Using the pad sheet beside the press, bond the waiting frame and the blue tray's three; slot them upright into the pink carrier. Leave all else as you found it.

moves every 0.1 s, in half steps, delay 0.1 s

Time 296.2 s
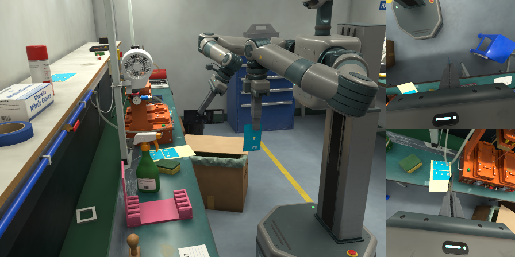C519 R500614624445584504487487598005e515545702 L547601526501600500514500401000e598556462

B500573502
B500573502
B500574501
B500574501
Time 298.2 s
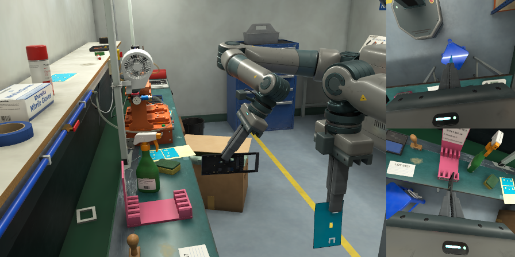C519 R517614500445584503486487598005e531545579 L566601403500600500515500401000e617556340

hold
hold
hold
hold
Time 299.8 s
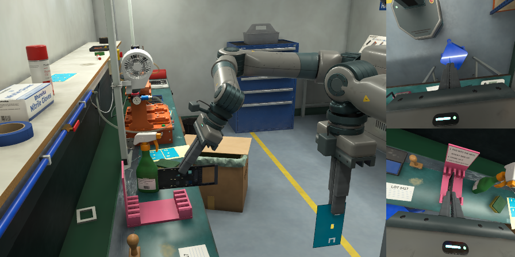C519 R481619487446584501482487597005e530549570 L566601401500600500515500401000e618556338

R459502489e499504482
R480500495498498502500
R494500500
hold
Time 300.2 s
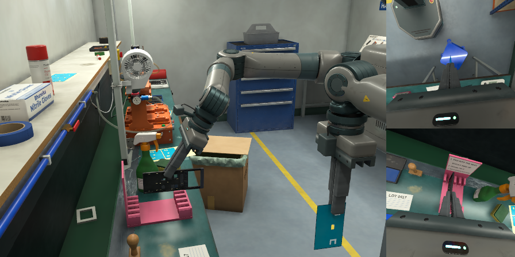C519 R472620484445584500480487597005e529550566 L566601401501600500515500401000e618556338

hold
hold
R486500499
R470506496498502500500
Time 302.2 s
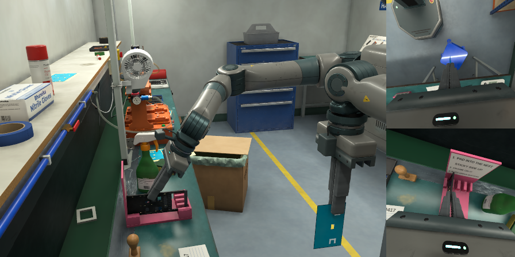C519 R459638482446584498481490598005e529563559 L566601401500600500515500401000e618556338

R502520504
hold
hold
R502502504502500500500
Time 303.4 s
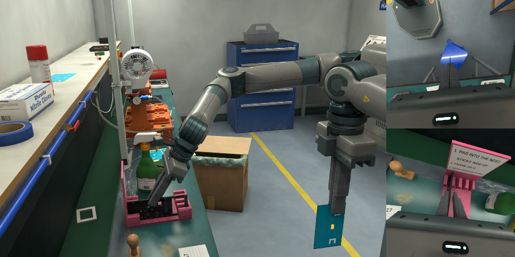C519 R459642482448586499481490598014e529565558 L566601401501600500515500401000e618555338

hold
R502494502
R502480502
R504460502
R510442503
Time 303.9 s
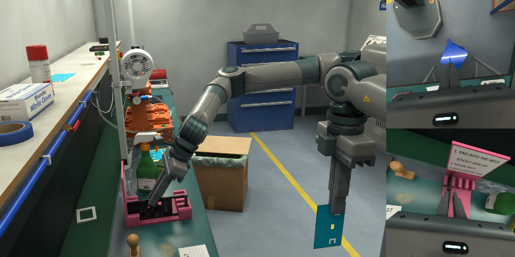C519 R459641482448586499481490598014e529564558 L566601401501600500515500401000e618555338

R524432506498500500500
R557440514498502496500e498462534 Le496500500
R592452522496504494500e502466552
R622468530495504492500e504472558
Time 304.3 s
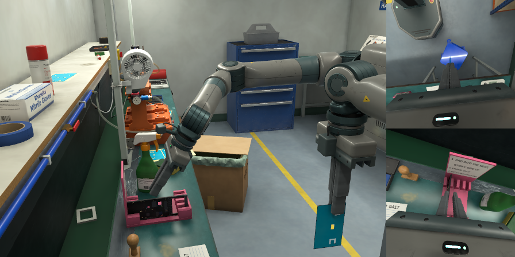C519 R462632482448586498481491598014e529559562 L566601401501600500515500401000e618555338

R637474533493506490500e504482562
R643480534493506490500e506486562 Le498504504
R645480536493506488500e508490554
R641482545495506488500e510490555
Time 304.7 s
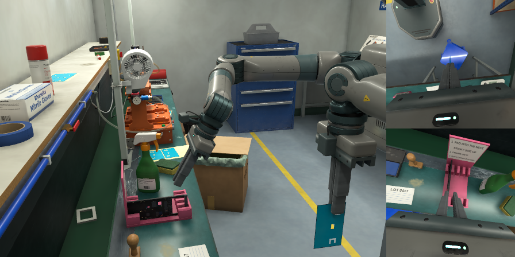C519 R482627486452587497483495598014e530555572 L566601401501600500515500401000e618555338

R634482557495506488500e512490563 Le494506500
R616484580495504490500
R593484602497504490500
R564490624
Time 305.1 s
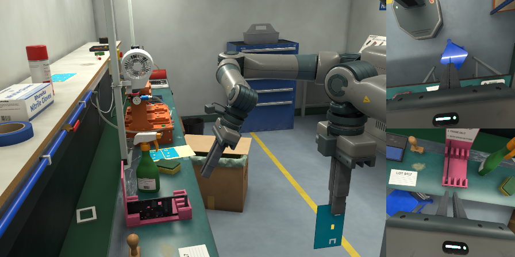C519 R503624494456590495486499599014e532553582 L566601401501600500515500401000e618556338

R537494638499502492500
R518496643e560496640
R508496646500500494503e569494638
R504496646502500494500e577494637
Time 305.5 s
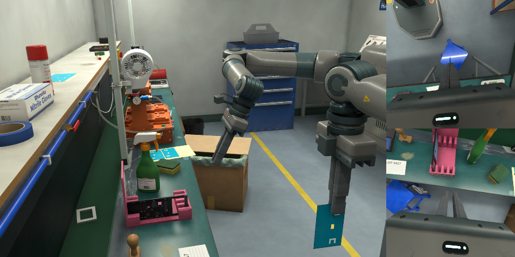C519 R511623515459591495487500599014e539553603 L566601401500600500515500401000e618556338

R502496648e585498629
R500496648502500494500e593500624
R500496646e598500616
R500496646502502496500
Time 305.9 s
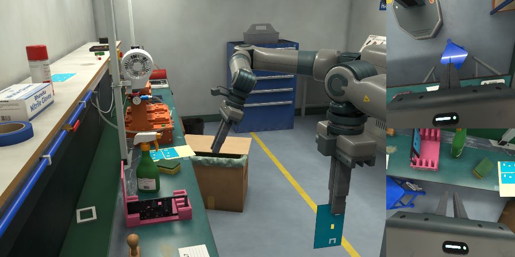C519 R511623538462592495487500599017e552552625 L566601401501600500515500401000e618556338

R500496644500502496500
R500496646
R500496646502500496500
R502496646502500496500
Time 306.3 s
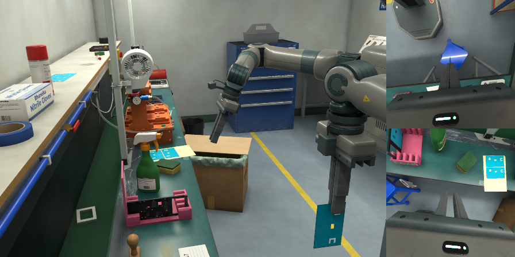C519 R511622561464593495487500599017e570553642 L566601402501600500515500401000e618556338

R502496644502500496503e602506563
R502496644e600504553
R500494644502500496500e595502548
R500496644
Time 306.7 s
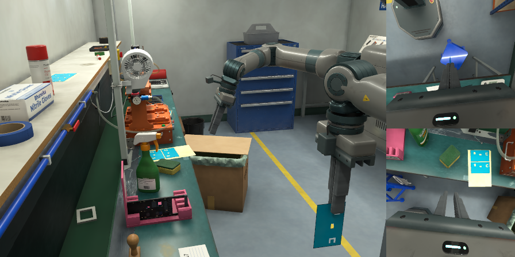C519 R510622584466594495487500599020e587554653 L566601402500600500515500401000e618556338

R500494644502500496500
R499494640
R501494632
R501496610502502498500
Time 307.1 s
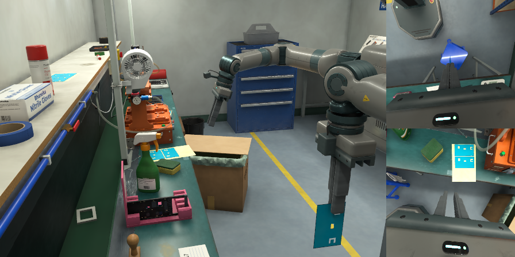C519 R510621607468595495487500599020e602555659 L566601402501600500515500401000e618556338

R502496584
R502496552
hold
hold
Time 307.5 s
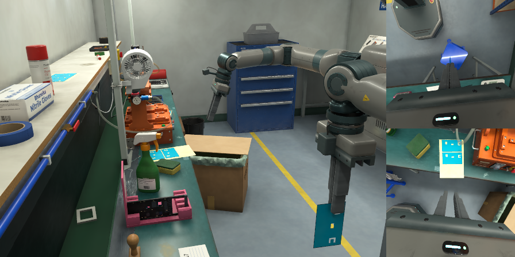C519 R510621622469595496487500599020e608556661 L566601402500600500515500401000e618556338

R502498502500500500500
hold
hold
hold
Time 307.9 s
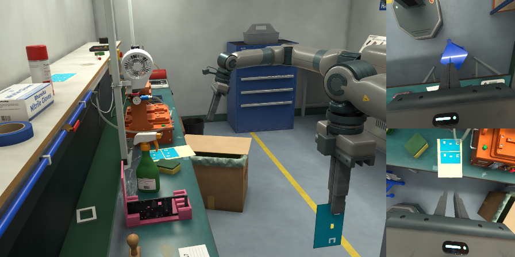C519 R510621624469595496487500599020e609556661 L566601402501600500515500401000e617556338

B500497500
B500492500
B501485500
B501479500
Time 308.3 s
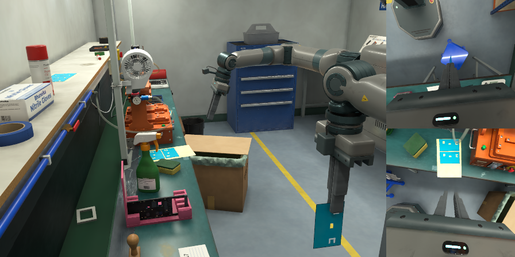C519 R510620625469595496487500599020e609556663 L566601403500600500515500401000e617556340

B502473500
B502468500
B502463499
B502458499
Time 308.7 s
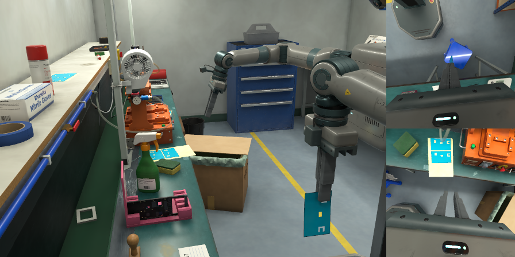C519 R507621638469595496487500599020e606556674 L563601416501600500515500401000e615556350

B502453499
B502448500
B503444500
B503441499
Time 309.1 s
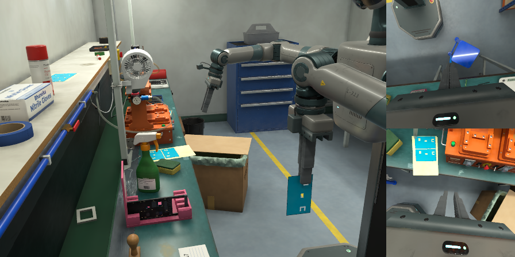C519 R504621659469595496488500599020e603556693 L559601436500600500515500401000e611556370

B503437499
B504434499
B504431500
B504429499
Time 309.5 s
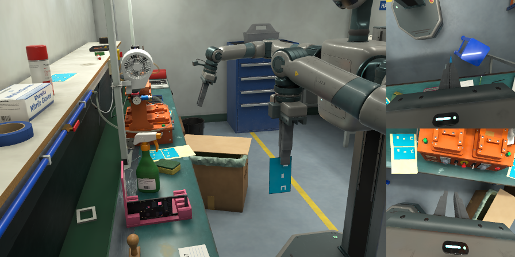C519 R498621686469595496488500599020e598556720 L553601464500600500515500401000e605556397

B504428499
B504427499
B503426499
B503425499
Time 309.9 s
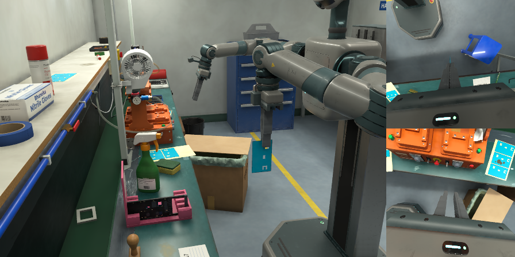C519 R492621717469595496488500599020e592556750 L547601495501600500514500401000e599556427

B504426499
B504427500
B504428500
B504430499
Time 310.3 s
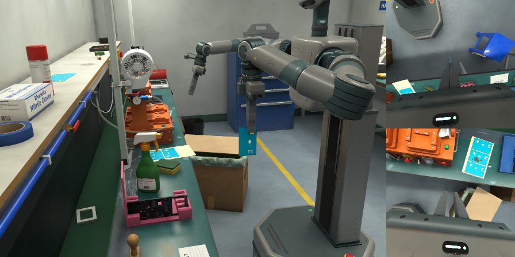C519 R487621749469595496488500599020e587556782 L541601527501600500514500401000e592556459

B503432499
B503435499
B503438500
B503441499
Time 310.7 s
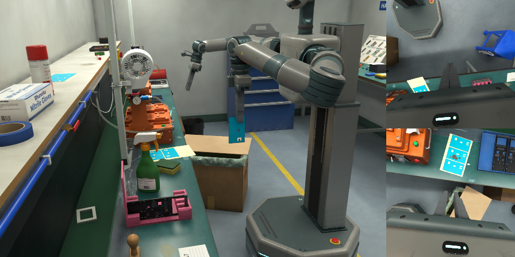C519 R482621778469595496488500599020e581556811 L535600556501600500514500401000e586556488

B503445499
B503450499
B502455500
B502459500
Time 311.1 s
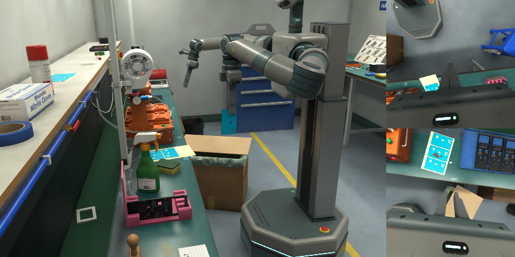C519 R477621801469595496489500599020e577556835 L530601579501600500514500401000e581556512

B502464500
B502470500
B501476500
B501481499
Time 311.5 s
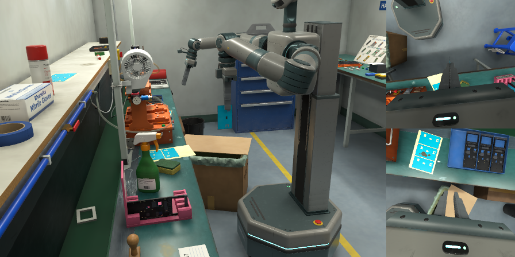C519 R475621816469595496489500599020e574556851 L528600593501600500514500401000e579556527

B501487499
B500493500
hold
hold
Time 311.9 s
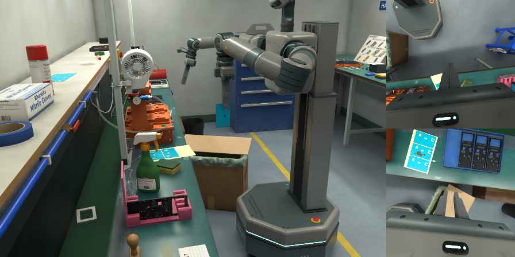C519 R474621821469595496489500599020e573556857 L527601598501600500514500401000e577556533

hold
hold
hold
R480500503500500502500
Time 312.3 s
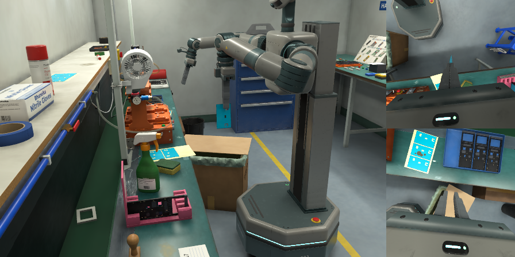C519 R474621820469595497489500599020e573556857 L527601597501600500514500401000e577556533

R454502505500500506500
R416504510499498508500
R389508516499498512500
R367510519499498514500
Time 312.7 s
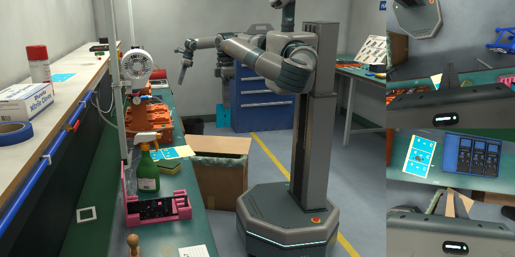C519 R466622821467594496488500599020e569556856 L527601597500600500514500401000e577556533

R357512522499498516500
R351512522499498516500e399504457
R349510522499498516500e396504451
R349510522499500518500e392508441
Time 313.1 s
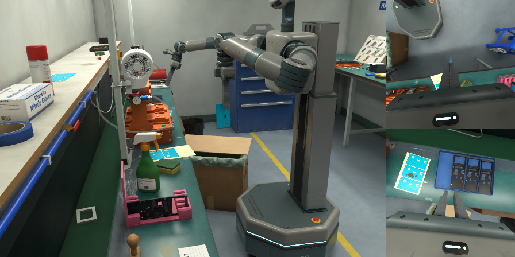C519 R443624825460592494487501599020e555556850 L527601597500600500514500401000e577556533

R347510522499500518500e391514433
R349514522499500518500e391520425
R353522522499498516500e388528411
R371544517501498514500
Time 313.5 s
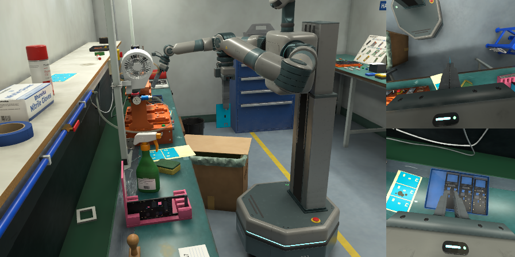C519 R419627829453588492486501599020e538558841 L527601597500600500514500401000e577556533

R395566511501500512500
R428576505
R456568501
R480546501
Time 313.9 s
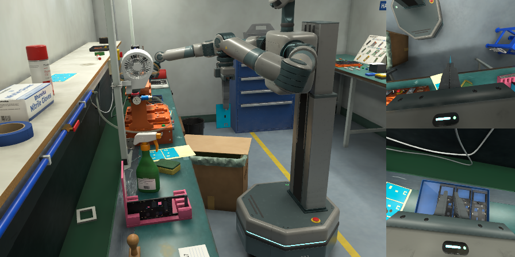C519 R402637830449585492485501599020e522565827 L527601597501600500514500401000e577556533

R492522501
hold
hold
hold
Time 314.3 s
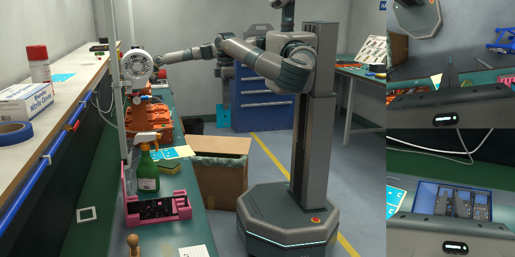C519 R400641831448585492486500599020e519569823 L527601597500600500514500401000e577556533

hold
hold
hold
R504496496
hold
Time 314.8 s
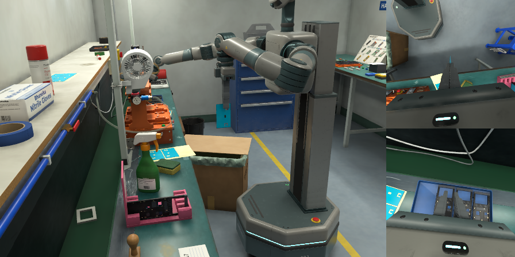C519 R400641830448585492486500599020e519569823 L527601597501600500514500401000e577556533

hold
R504496498
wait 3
R497512492500498500500
R493526484
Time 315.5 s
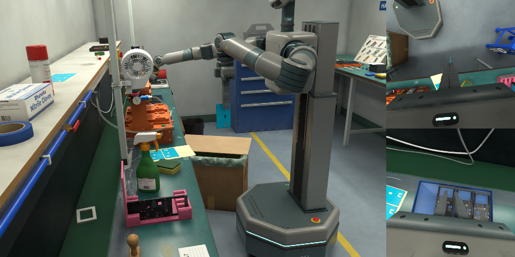C519 R400641830448585492486500599020e519569823 L527601597501600500514500401000e577556533

R486544475500496500500
R484554471
R486550477
R493542486
